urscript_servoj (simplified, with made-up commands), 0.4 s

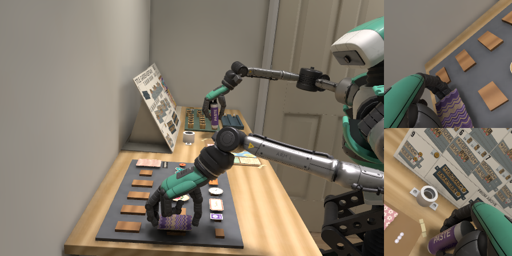R joints 109 44 -88 85 -98 66 -159, 646 -157 95, -8 -3 -100, 92 39 -9, 24, tips 15 26 124, 24 65 125, 7 64 125, -10 43 56, -22 42 51. L joints 136 103 -119 106 64 -62 32, 484 543 37, -1 2 -100, -92 -39 0, 72, tips 15 -4 124, 24 -91 125, 6 -92 125, -10 -40 65, -22 -39 58. Torso joints 155. Base. Camera 220 1129 440, 36 -89 -28, -92 -39 6
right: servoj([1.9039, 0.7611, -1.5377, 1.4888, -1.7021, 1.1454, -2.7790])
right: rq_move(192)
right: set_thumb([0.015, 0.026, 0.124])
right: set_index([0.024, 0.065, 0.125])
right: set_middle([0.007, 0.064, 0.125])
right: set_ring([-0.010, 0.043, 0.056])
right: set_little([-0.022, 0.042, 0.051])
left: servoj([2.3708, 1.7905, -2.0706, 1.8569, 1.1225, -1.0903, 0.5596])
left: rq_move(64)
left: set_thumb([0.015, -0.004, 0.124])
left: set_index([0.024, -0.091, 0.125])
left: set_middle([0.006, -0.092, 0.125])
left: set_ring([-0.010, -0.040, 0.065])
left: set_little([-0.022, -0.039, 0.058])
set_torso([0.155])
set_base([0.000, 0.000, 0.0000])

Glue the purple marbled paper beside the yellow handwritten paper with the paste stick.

right: rq_move(232)
right: set_thumb([0.016, 0.041, 0.120])
right: set_index([0.023, 0.057, 0.123])
right: set_middle([0.007, 0.060, 0.123])
right: set_ring([-0.010, 0.042, 0.056])
left: servoj([2.3774, 1.7861, -2.0345, 1.8577, 1.1415, -1.1306, 0.5459])
left: rq_move(73)
left: set_thumb([0.015, -0.006, 0.124])
left: set_index([0.024, -0.089, 0.125])
left: set_middle([0.006, -0.091, 0.125])
left: set_ring([-0.010, -0.041, 0.065])
left: set_little([-0.021, -0.039, 0.059])
